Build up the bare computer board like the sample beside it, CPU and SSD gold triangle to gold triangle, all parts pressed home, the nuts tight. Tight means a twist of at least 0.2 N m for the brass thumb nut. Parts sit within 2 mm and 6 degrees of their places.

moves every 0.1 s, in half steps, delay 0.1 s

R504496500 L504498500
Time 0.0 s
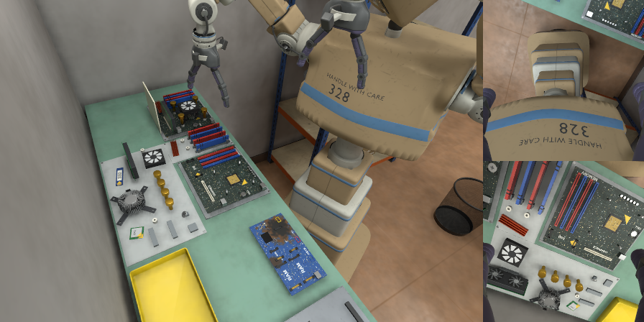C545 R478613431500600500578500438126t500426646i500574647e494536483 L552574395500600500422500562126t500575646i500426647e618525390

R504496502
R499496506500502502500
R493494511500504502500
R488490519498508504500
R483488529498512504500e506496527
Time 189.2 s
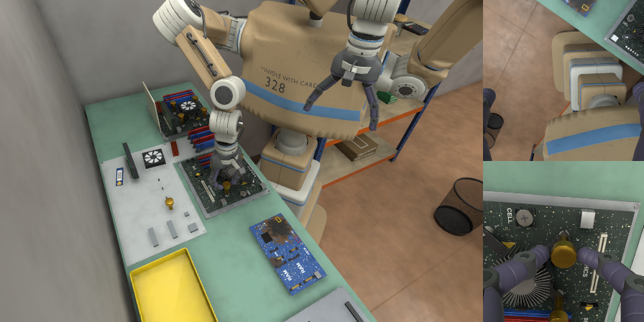C545 R494663386501600500419501441024t500479645i500520645e466557420 L558591378500600500410500544126t500575646i500426647e615522389

R501496503500456500500t500502500i500496500
R501496503500526500500t500519492i500472487
R501498503500588500500t500534479i500452465
R501498503500616500500t500539472i500447453
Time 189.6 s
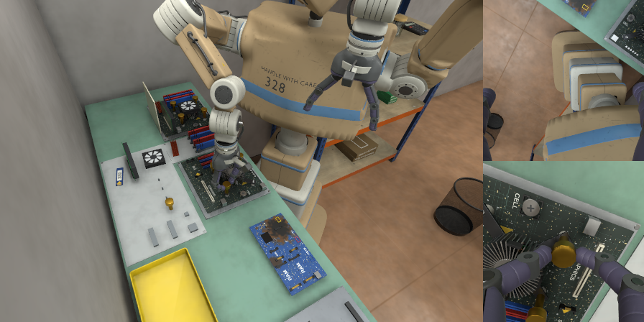C545 R494663386501600500425500434018t500483645i500517645e467557420 L558591378500600500410500544126t500575646i500426647e615522388

R501498503502622501500t500538473i500448454
R501498503500622500500t500539474i500447454
R499496502500622500500
R499496502501622498500i500446454
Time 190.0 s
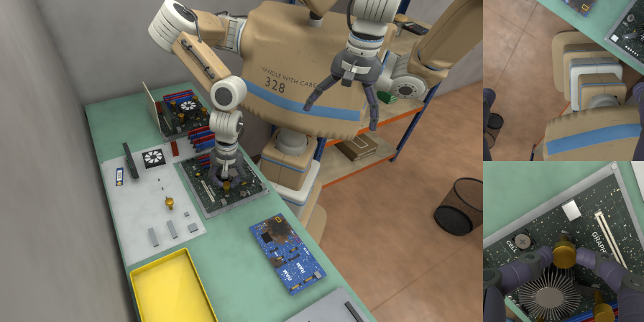C545 R494663386500600500401500517017t500484644i500517645e463562419 L558591378500600500410500544126t500575646i500426647e616522388

R501496503501622498500
R501496504500622500500
R501498503500624500500e490522497
R501496503500622500500e494514498
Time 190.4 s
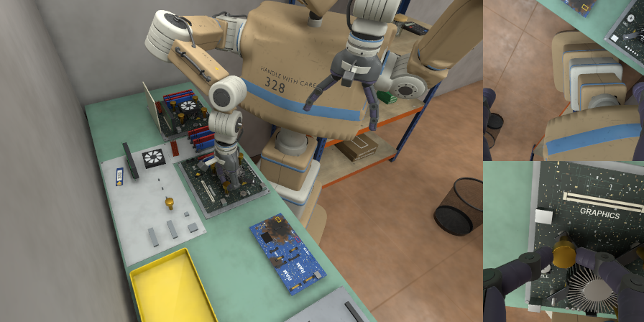C545 R494663386500600500451500587017t500484644i500517645e459567419 L558591378500600500410500544126t500575646i500426647e616522389

R501496503501624498500
R501496503501624498500e494516498
R503498503500624500500
R503496503500620500500e499514497
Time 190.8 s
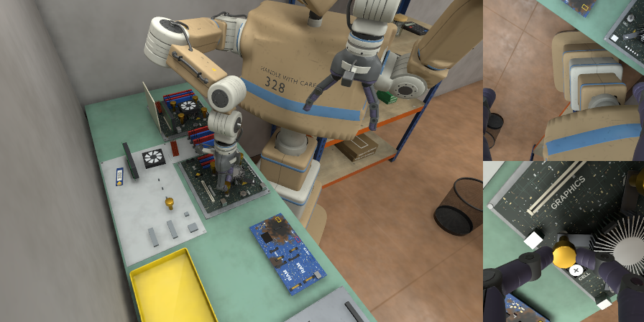C545 R494663386501600500539500592017t500484644i500517645e457570419 L558591378500600500410500544126t500575646i500426647e616522388

R503496503500620500500e503502499
R503496503500624500500e500498500
R504496501501624498500e504496499
R502496501501624498500e503502499
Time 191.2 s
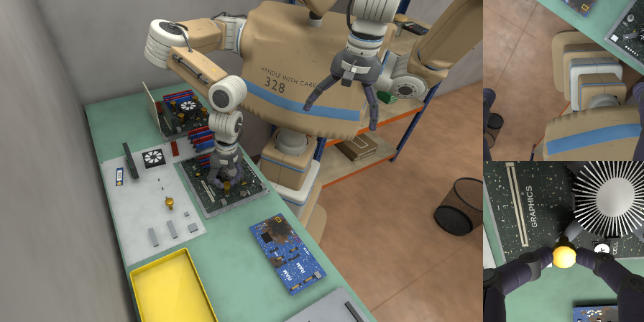C545 R494663386500600500596500528017t500484644i500517645e457572419 L558591378500600500410500544126t500575646i500426647e616522388

R502496501500622500500e503500499
R502496501500624500500e503500499
R502496501500620500500e503502499
R502496501501624498500e500500500
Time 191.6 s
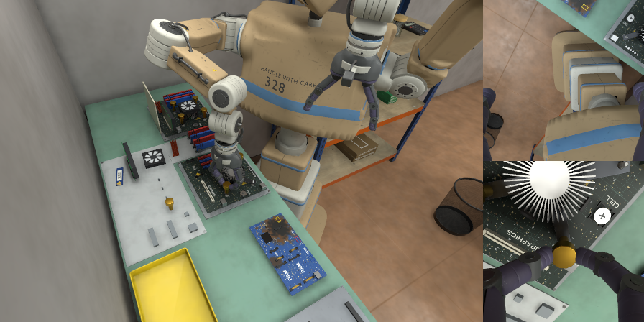C545 R494663386500600500582500442017t500484644i500517645e457571419 L558591378500600500410500544126t500575646i500426647e616522388

R502496501501622498500
R502496501500624500500e498504499
R502496501500614500500e503500499
R500496500500572500500
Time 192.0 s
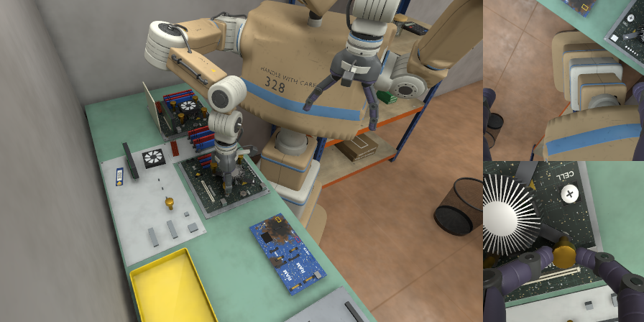C545 R494663386501600500506500400017t500484644i500517645e457572419 L558591378500600500410500544126t500575646i500426647e615522388

R499496502500526500500
hold
hold
hold
hold
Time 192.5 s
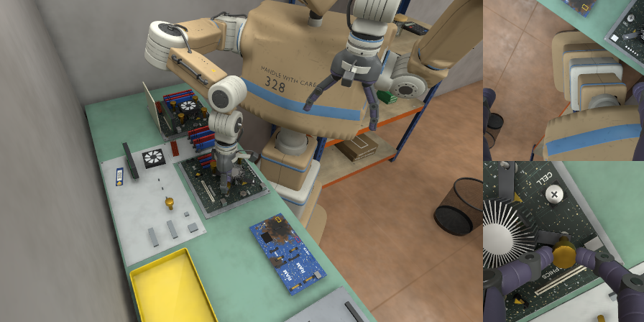C545 R494663386501600500485500401017t500484644i500517645e457573419 L558591378500600500410500544126t500575646i500426647e616522388

R500496500500498500500t500521490i500466482
R500496500500492500500t500499500i500499500
R499496502500464500500t500498500i500502500
R501498503500434500500t500497500i500504500
R501498503500404500500i500502500e510478501
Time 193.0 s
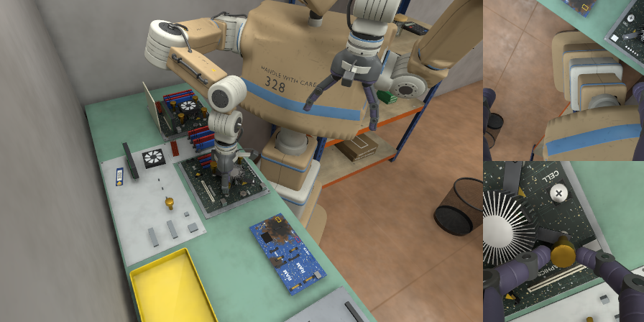C545 R494663386501600500503500400022t500480644i500519646e457572419 L558591378500600500410500544126t500575646i500426647e615522388

R501498503500388500500
R501496503498382499500
R501496503498378499500
R499498504499378502500e515478500
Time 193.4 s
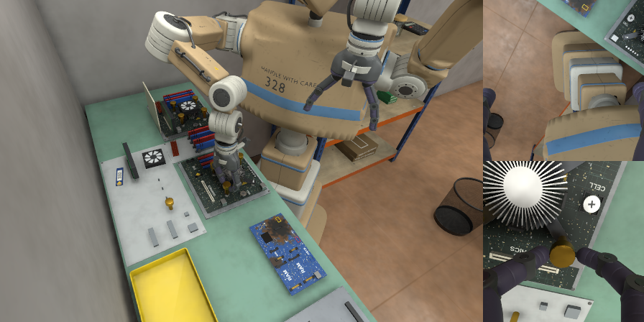C545 R494663386501600500575499434025t500479644i500520645e459568419 L558591378500600500410500544126t500575646i500426647e615522388

R499498502499378502500
R501498503500378500500i500502500
R501498503500378500500t500499501i500503501e516478503
R499498502498378499500t500498501
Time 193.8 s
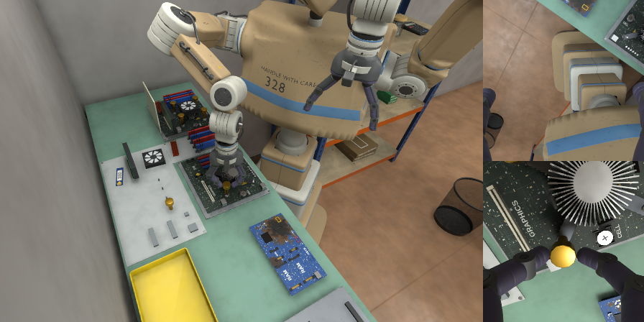C545 R494663386500600500598500517026t500479644i500521646e461563419 L558591378500600500410500545126t500575646i500426647e615522388

R499496502498378499500t500498501
R501496503500378500500t500498501i500502500
R501498503500376500500t500498501
R501498503498378499500e504496499
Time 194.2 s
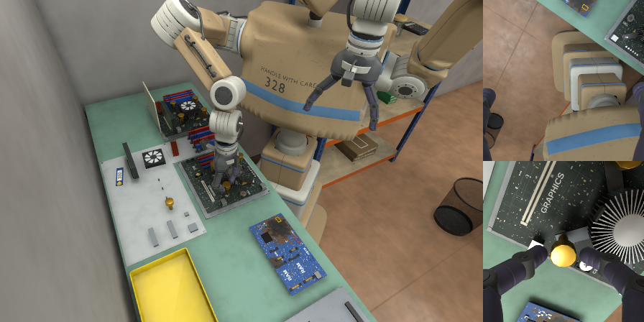C545 R494663386500600500548499588030t500476646i500523646e465559420 L558591378500600500410500544126t500575646i500426647e615522389

R499498502498380499500e498502499
R499496502498378499500e496504499
R499498502497376501500
R499498502497378501500e501502498
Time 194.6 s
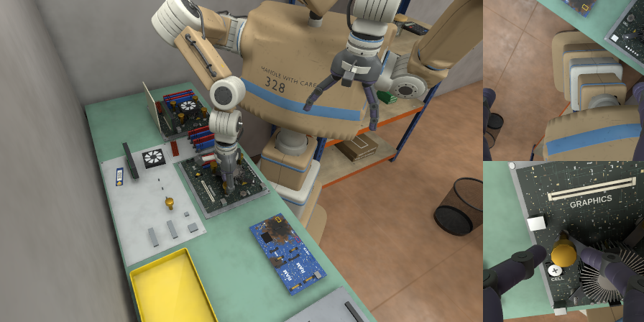C545 R494663386501600500461500592032t500476646i500524646e465558420 L558591378500600500410500544126t500575646i500426647e615522388

R501498503500380500500e496506499
R501496503500376500500e498504499
R499498502500378500500e500502500
R499498502498380499500e503500499
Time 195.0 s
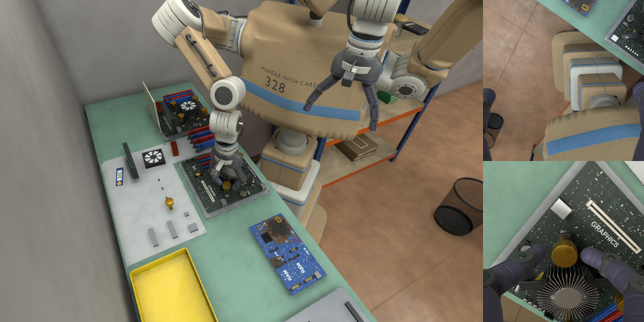C545 R494663386501600500404501527032t500476646i500524646e466558420 L558591378500600500410500544126t500575646i500426647e615522388

R499498502498378499500t500505500i500495500e498502499
R499496502497378501500i500490500
R501498503499386502500t500505500
R501496503500412500500t500505500i500496500
